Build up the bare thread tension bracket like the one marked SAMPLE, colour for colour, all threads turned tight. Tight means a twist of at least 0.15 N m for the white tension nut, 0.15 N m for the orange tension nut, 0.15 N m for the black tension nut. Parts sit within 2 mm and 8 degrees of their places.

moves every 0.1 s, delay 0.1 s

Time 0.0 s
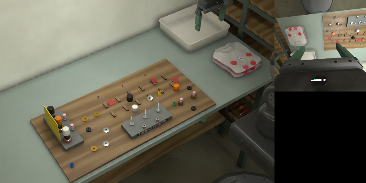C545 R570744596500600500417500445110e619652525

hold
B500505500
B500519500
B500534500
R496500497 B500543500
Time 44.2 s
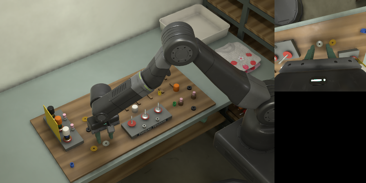C545 R467816509500600500412500453040e530690498

R504512500
R503513500
R501510500
R501507500
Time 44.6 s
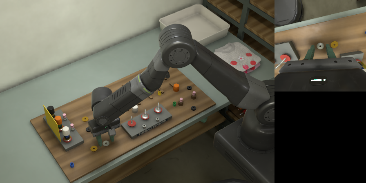C545 R468822509500600500411500453040e528693497

R501504500
hold
hold
R501499500500500500483
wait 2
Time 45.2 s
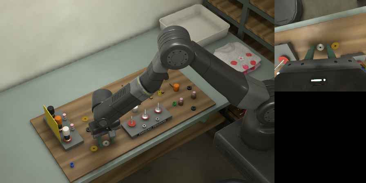C545 R468823509500600500411500453040e527694497

hold
hold
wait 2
R500499500500500500496
hold
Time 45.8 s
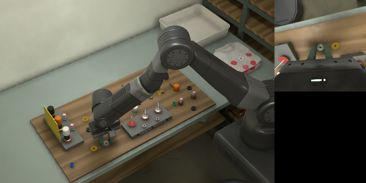C545 R468823509500600500411500453026e527694497

hold
hold
R502488501500499500500
R504476502
R509466506500498500500
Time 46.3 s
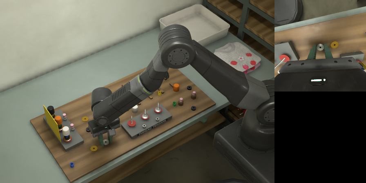C545 R469816510500600500412500452026e530691498

R515463511500497500500
R523467518500496500500
R530474523500496500500
R534483526500497500500
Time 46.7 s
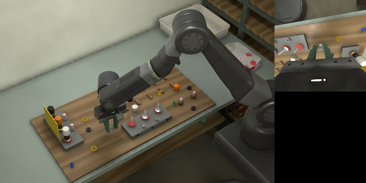C545 R477804517500600500415500448026e541679502

R535489527500497500500
R531494524500497499500
R526498519500498499500
R518503513501499500500
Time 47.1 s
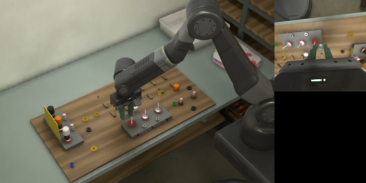C545 R491802528500600500417500444026e548673508

R510506507
R504505503
R502503501
hold
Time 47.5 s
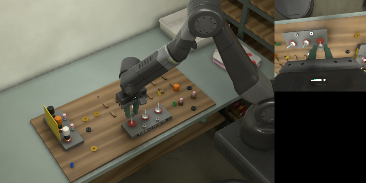C545 R493804529500600500417500444026e548673509

hold
hold
R501501499
R502502499
R502504500
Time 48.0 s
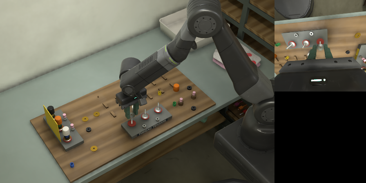C545 R493804529500600500417500444026e548673509

R501506500
R501513500
R501518500
R501518500
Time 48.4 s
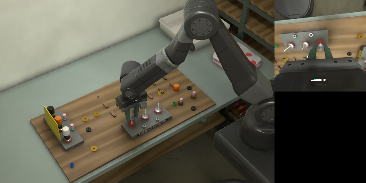C545 R493811529500600500417500444026e544676509

R501516500
R501511500
R501506500500500500510
R501502500500500500509
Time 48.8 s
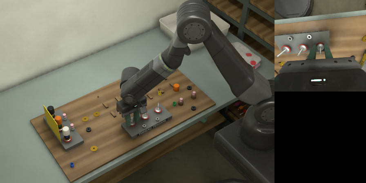C545 R493815529500600500417500444026e540679509

hold
hold
hold
hold
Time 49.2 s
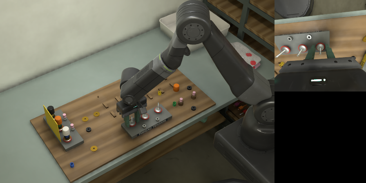C545 R493816529500600500417500444035e540680509

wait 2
R496492502
R489486506500500500504
R476489512
R464496518
R459499522
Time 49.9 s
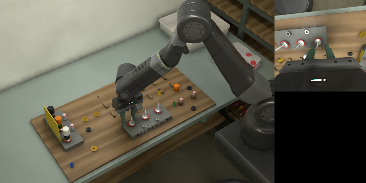C545 R485812533500600500417500444038e538682512

R458499522
R458499521
R460500521
R466503518
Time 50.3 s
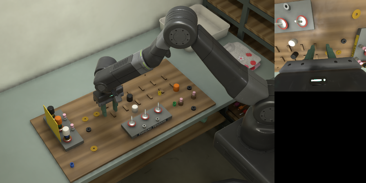C545 R464812543501600500417501444039e529693517

R473505514
R484508508
R493509503
R498507501
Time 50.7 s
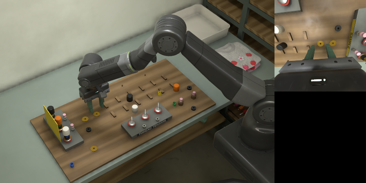C545 R456815547501600500417501444039e524700519

hold
R501501500
hold
hold
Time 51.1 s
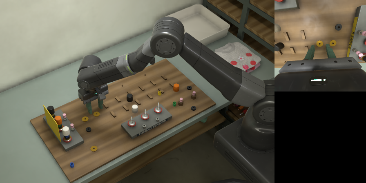C545 R455817548500600500417501444039e523701519

hold
R503505499
R504511499
R503512499
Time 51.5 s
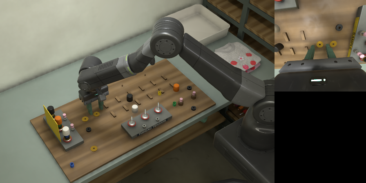C545 R456820547501600500417501444039e522702519

R501509500
R501506500
R501504500
hold
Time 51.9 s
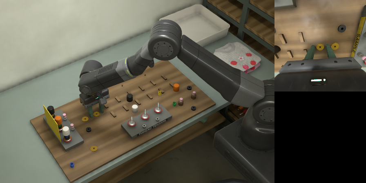C545 R456823547500600500417500444039e521704520

hold
R501499500500500500483
hold
hold
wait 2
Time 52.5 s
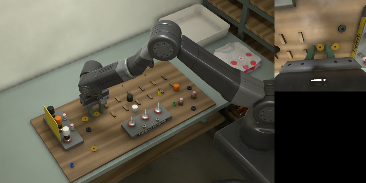C545 R456823547500600500417501444025e521704520

hold
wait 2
R504488500
R510476500
R523470499
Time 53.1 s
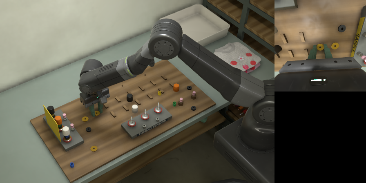C545 R457818547500600500417501444025e524700519

R536471499
R545477499
R549483500
R551488500
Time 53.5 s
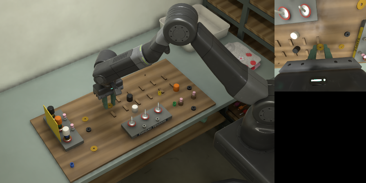C545 R475808547500600500417500444025e536685519

R551489500
R551490499
R551490499
R551490499
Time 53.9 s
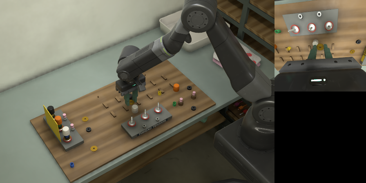C545 R497804547500600500417500444025e549674519

R550491500
R544493499
R535496499
R524501500
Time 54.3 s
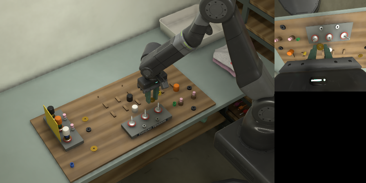C545 R517801547500600500417500444025e560666518

R514506500
R506506500
R502503500
hold
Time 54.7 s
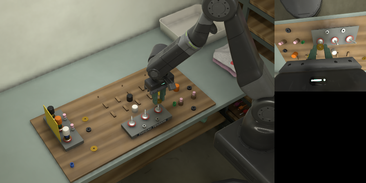C545 R520803547500600500417501444025e560666519

R501500500
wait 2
R501501500
R501502500
R501504500
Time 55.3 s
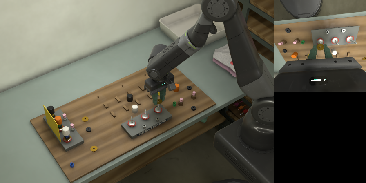C545 R520804547501600500417501444025e559667519

R501506500
R501512500
R501517500
R501517500
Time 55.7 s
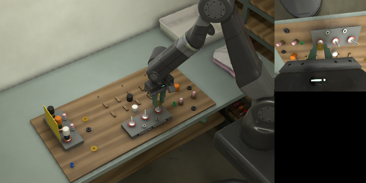C545 R520808547500600500417501444025e555670520

R501514500
R501510500
R501506500500500501510
hold
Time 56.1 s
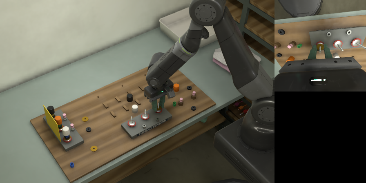C545 R520814547500600500417501444025e551673521

hold
hold
hold
hold
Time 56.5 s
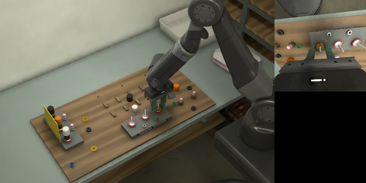C545 R520814547500600500417500444035e551673522

hold
hold
R501488500
R500475500
R496465499
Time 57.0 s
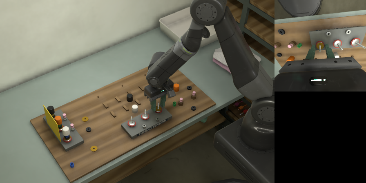C545 R519809547500600500417500444035e555669520

R488463498500500500505
R472478497
R458496496
R451507496
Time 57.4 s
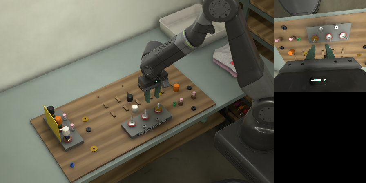C545 R505800546500600500417500444040e557668517

R451509496
R452509496
R452508496
R452508496
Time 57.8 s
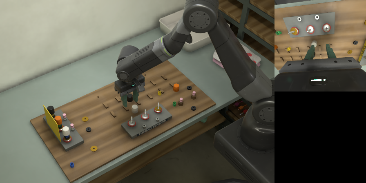C545 R486804544500600500417500444040e543678517

R453508496
R453509496
R452508496
R452508496
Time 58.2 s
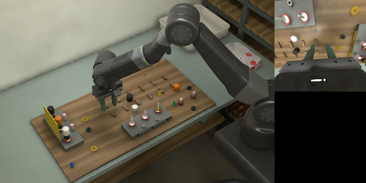C545 R464808542500600500417500444040e531690516

R454508496
R461510496
R470511497
R482511499
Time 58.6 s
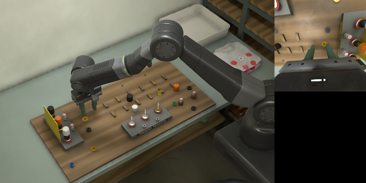C545 R446813541500600500417500444040e521704515

R492511499
R498507499
R501503500
R501500500
